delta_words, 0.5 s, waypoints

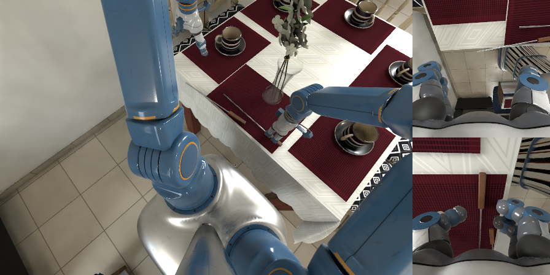R 285 667 289, 0 100 0, -75 0 -66, 41, tips 0 -33 108, 15 31 109, -15 31 109. L -57 514 588, 0 100 0, 68 0 -73, 115, tips 0 72 116, 15 -71 117, -15 -71 117. Camera 755, 0 93 36, 100 0 0

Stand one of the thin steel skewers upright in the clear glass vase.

R left 1 down 10 ccw 1 close 1t500500500i500500500m500500500
